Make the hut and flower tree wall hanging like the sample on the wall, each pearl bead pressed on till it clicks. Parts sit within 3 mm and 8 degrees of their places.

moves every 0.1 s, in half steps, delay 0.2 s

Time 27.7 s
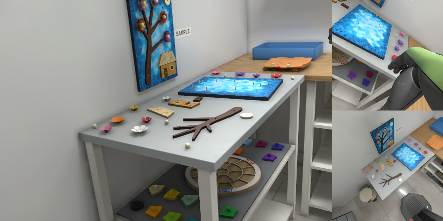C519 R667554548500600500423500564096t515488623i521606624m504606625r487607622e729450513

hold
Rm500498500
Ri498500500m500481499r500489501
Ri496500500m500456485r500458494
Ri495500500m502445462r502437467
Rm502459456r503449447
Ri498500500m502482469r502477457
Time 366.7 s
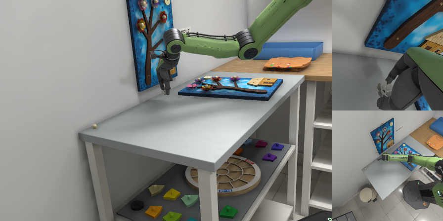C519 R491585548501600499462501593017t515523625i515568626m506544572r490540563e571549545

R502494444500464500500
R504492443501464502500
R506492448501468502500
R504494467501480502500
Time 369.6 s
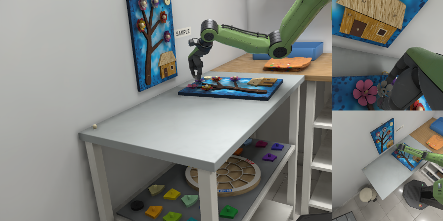C519 R525583588500600500461500592016t515524625i515567625m506544572r490540563e607554566

R488512492
hold
hold
hold
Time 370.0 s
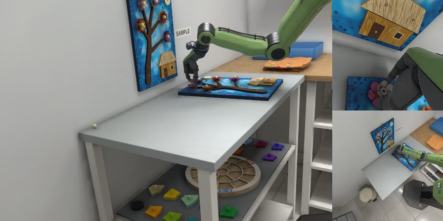C519 R520586584500600498452502588016t515524625i515567625m506544572r490540563e604556562

R500500497500498500500
hold
hold
R500500500
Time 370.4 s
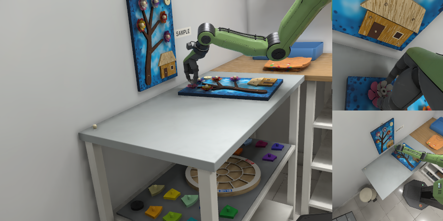C519 R520586584500600498452502588016t515524625i515567625m506544572r490540563e605556562

R500506500e500506500
R500514500e500514500
R500516500e500518500
hold
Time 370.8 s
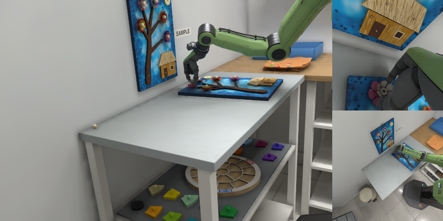C519 R520587584500600498452502588016t515524625i515567625m506544572r490540563e605556562

hold
hold
hold
hold
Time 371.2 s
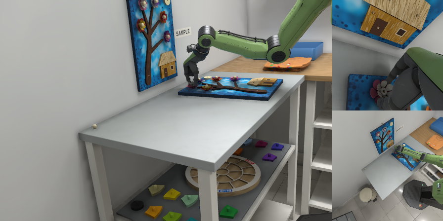C519 R520588584500600498452502588016t515524625i515567625m506544572r490540563e605558562

hold
Rt500501500i500499500
Rt500499500i500501500
Rt500497500i500503500
Rt500496500i500504500
Rt500494500i500506500
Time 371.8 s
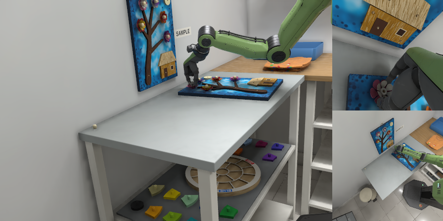C519 R520588584500600498452502588018t515523625i515568625m506544572r490540563e605558562

Rt500494500i500507500m500500501r500500501
Ri500506500m500500502r500500502
hold
hold
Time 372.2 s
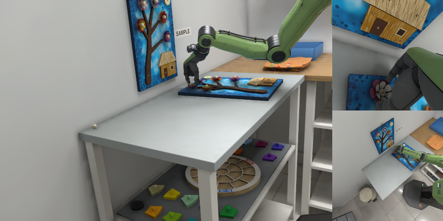C519 R520588584500600498452502588027t515517625i515575625m506544572r490540564e605558562

Rm500500501r500500501
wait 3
R500498500
R500486500e500488500
R500470500e500470500
R500456500e500458500
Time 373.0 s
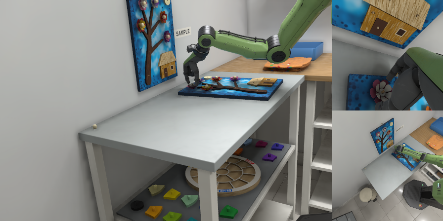C519 R520588584500600498452502588030t515515625i515578625m506543574r490540566e605558562

R501454499e501456501
R500462500e503460500
R500478500e503474500
hold
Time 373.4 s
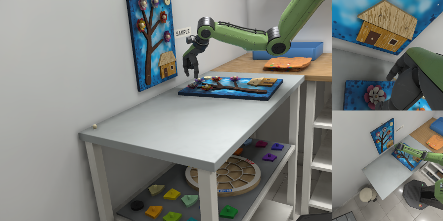C519 R520579584500600498452501588030t515515625i515578625m506543574r490540566e605550562

hold
R500498500
hold
R500498500
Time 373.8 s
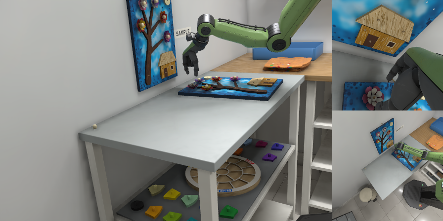C519 R520578584500600498452502588030t515515625i515578625m506543574r490540566e605547562

B500500502
B500500509
B500500519
B500500530
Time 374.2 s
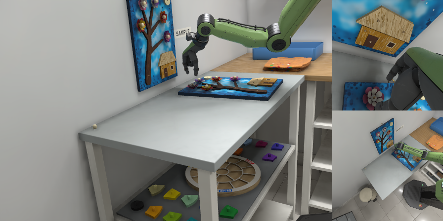C519 R520577584500600498451502587030t515515625i515578625m506543574r490540566e605547562

B500500540
R499500499 B500500549
B500500557
R500498497 B500500564
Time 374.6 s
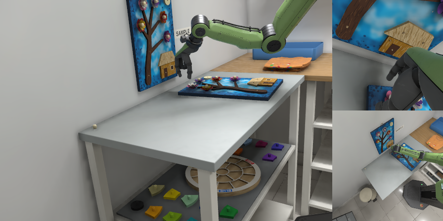C519 R510577570500600498443502582030t515515625i515578625m506543574r490540566e598547558

R500498497 B500500570
B500500574
R499500498 B500500578
B500500582
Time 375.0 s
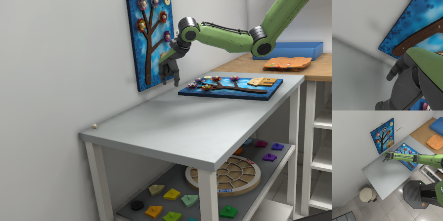C519 R496577545501600498430502572030t515515625i515578625m506543574r490540566e584547547

B500500583
B500500583
B500500580
B500500578
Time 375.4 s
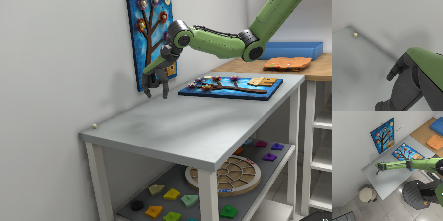C519 R484577501501600498414502551030t515515625i515578625m506543574r490540566e569547528

B500500574
B500500569
B500500562
B500500554
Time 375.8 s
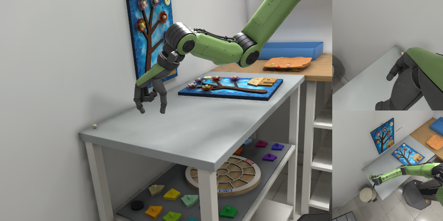C519 R482577463502600498405502530030t515515625i515578625m506543574r490540566e559547508

B500500546
R500500502 B500500537
B500500527
B500500517
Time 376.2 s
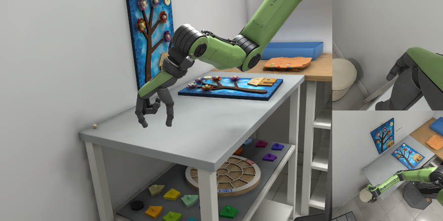C519 R486577439502600499401502516030t515515625i515578625m506543574r490540566e555547492

R500500502
B506500501
B517500499
B529500500
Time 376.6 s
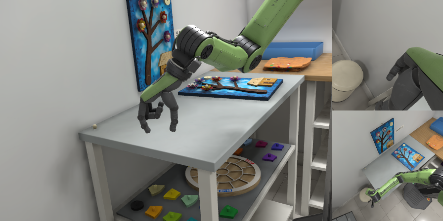C519 R488577430502600499401502511030t515515625i515578625m506543574r490540566e554547487

B540500500
B550500500
B558500500
B563500501
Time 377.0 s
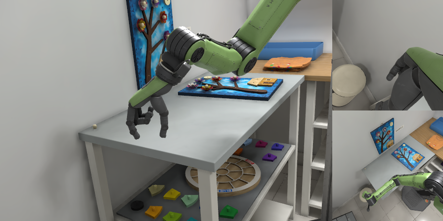C519 R482577422501600499401501511030t515515625i515578625m506543574r490540566e548547478

B566500501
B567500501
B566500501
B562500501
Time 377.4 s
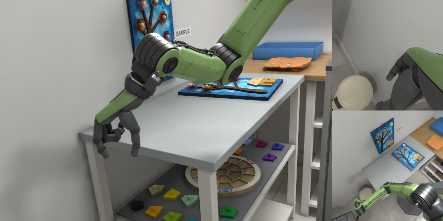C519 R465577397502600499401502510030t515515625i515578625m506543574r490540566e533547457

B555500501
B547500501
B538500500
B527500500
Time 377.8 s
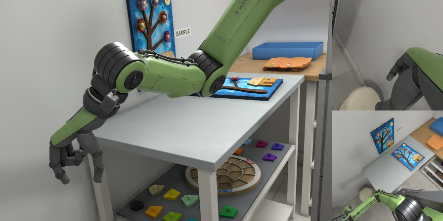C519 R452578377502600499401502510030t515515625i515578625m506543574r490540566e518547435

B516500500
B505500497
B500500486
B499500470
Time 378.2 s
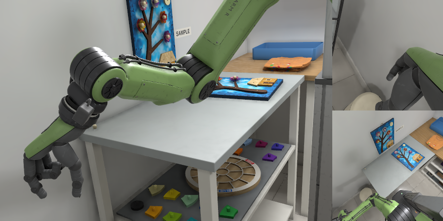C519 R445578366502600499401502510030t515515625i515578625m506543574r490540566e511547424

R500498504 B500500454
R498502502500502500500 B500500441
B500500433
B500500430
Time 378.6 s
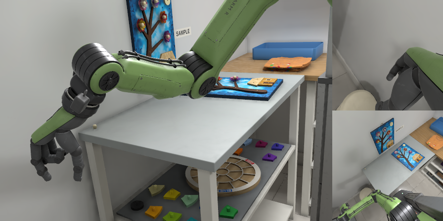C519 R442577380501600499402501518030t515515625i515578625m506543574r490540566e512547432

R502498502 B500500430
B500500435
B500500444
R500500498 B500500457
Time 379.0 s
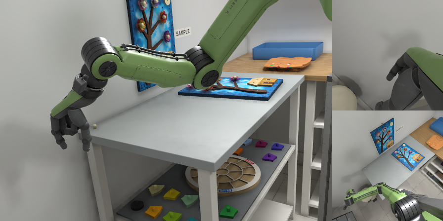C519 R439577419501600499409502540030t515515625i515578625m506543574r490540566e518547451

B500500472
R499498496 B500500488
R501498496500498500500
hold
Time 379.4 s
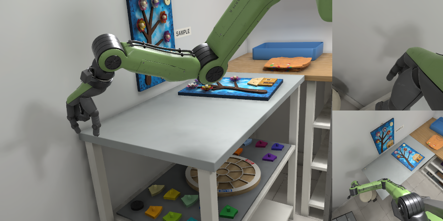C519 R440577438501600498414502551030t515515625i515578625m506543574r490540566e524547463

R500500500
hold
hold
hold
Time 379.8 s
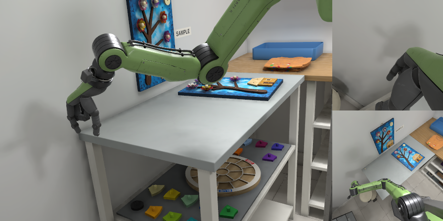C519 R440577438501600498413502550030t515515625i515578625m506543574r490540566e524547463

R494494521498516501500t500506499i500492500
R486490542498530501500i500490500
R483490553498536501500t500505500i500496500
R484492555498538501500t500503500i500496500
R484494555497538503500t500503500i500498500
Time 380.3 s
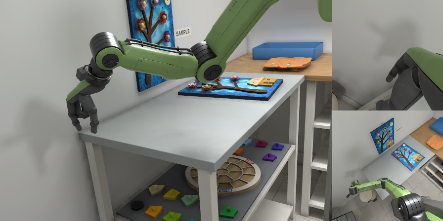C519 R439576442500600497419502559023t515519624i515572625m506543574r490540566e522545464

R485498555497536503500t500504500
R489500558499536504500t500499500i500499500
R489502560499536504500t500501500i500498500m500500499r500500499
R491506559499536504500t500502500i500499500m499500500r500499500
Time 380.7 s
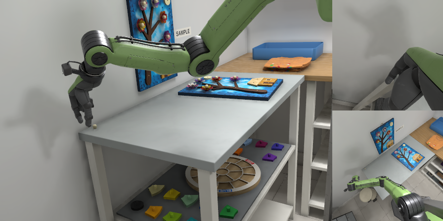C519 R435575453498600495438503578018t515523624i515568625m506543574r490540566e518541467

R491508559497538505500t500502500i500499500m500500499r500500499
R494512561498538507500t500502500i500499500m500500499r500500499
R496514562500536508500m500500501r500501500
R499518563500534508500i500501500m500500501r500500501
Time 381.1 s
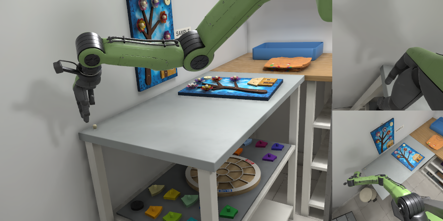C519 R433577465493600495462502592016t515524624i515567625m506543574r490540566e516538469

R501520565500536506500
R504524566500536508500
R506526567500536508500
R511530570503536510500
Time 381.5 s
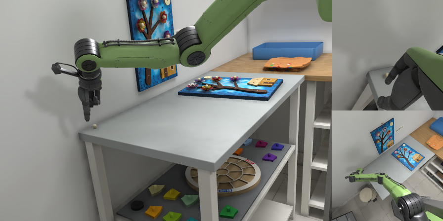C519 R431580479487599497487501599015t515525624i515568625m506543574r490540566e514535471

R514530567503532510500
R511520543502520506500
R505506515501508502500
hold
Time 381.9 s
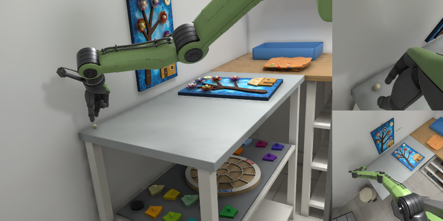C519 R433586492481598502510500599015t515525624i515568625m506543574r490540566e513533473

hold
hold
R488512508500486500500
R477526513500472500500
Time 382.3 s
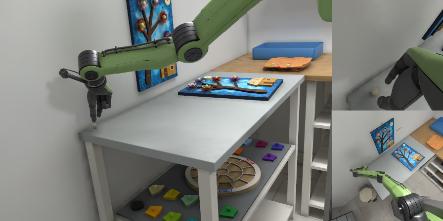C519 R433588495479598503517500599015t515525624i515568625m506543574r490540566e513533474

R482532510500474500500
R493530504500482500500
R500524500500490500500
R500516500500494500500
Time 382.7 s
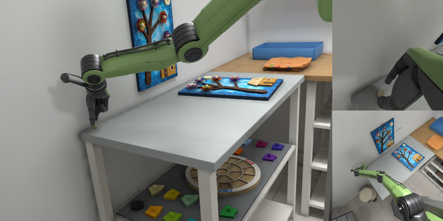C519 R430592497479598501503500600015t515525624i515568625m506543574r490540566e513533474

R500508500500496500500
hold
hold
Rt500504500i500496500
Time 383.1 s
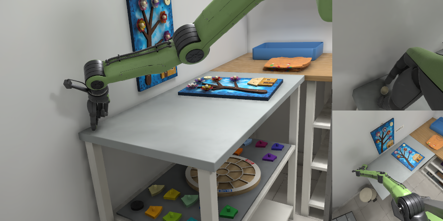C519 R430596497480598499497500600015t515525624i515568625m506543574r490540566e514534473

hold
Rt500504500i500495500
Rt500504500i500495500
Ri500495500
Rt500504500i500495500
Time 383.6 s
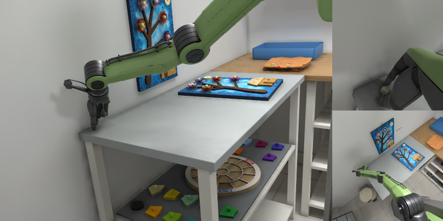C519 R430596497479598499497500600010t515528624i516565625m506543574r490540566e514534473

Rt500504500i501495500
Rt500504500i501495500
Rt500501499i500497499
Rt500502499m500500498r500500498
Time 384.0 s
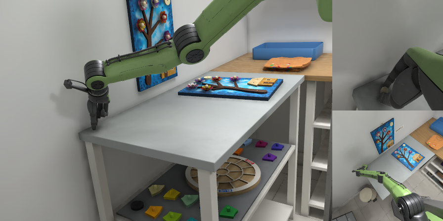C519 R430596497480598499497500600004t515532624i516559626m506543574r490540566e514534473

Rm500500497
Rt500505499i500496499r500500497
Rm500500498r500501498
hold
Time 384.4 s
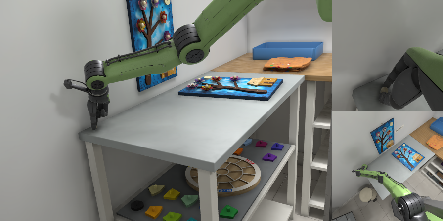C519 R430596497479598499497500600003t515532624i516558625m506544573r490540565e514534473

hold
R503490497500506500500
R506478492500512500500
R512466486501520502500
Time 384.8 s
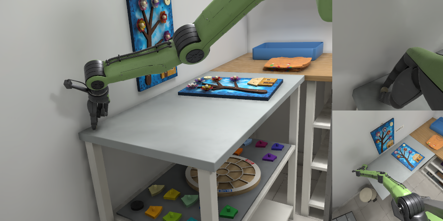C519 R430596497479598499497500600002t515533624i516558626m506544571r490541563e514534473

R516458476500522500500
R511458461500510500500
R504462446500492500500
R501472443500480500500
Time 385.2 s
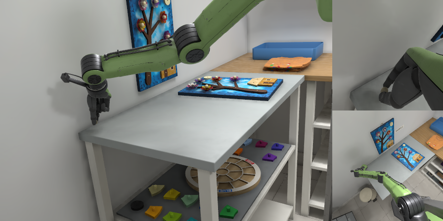C519 R432589495479598502509500600002t515533624i516558626m506544571r490541563e514534474

R499480448500476500500
R498490467499482498500
hold
hold
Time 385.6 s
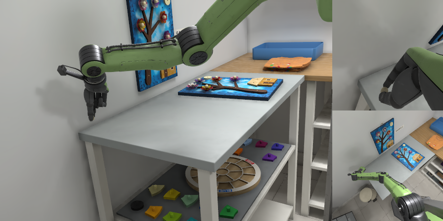C519 R433583483479598500499500600002t515533624i516558626m506544571r490541563e517536474

hold
B500500499
B500500494
B500500483
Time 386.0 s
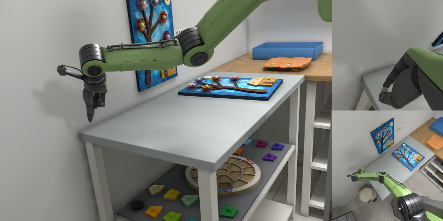C519 R433583482480598499495500600002t515533624i516558626m506544571r490541563e517536474

B500500469
R501500504 B500500457
B500500447
B500500438
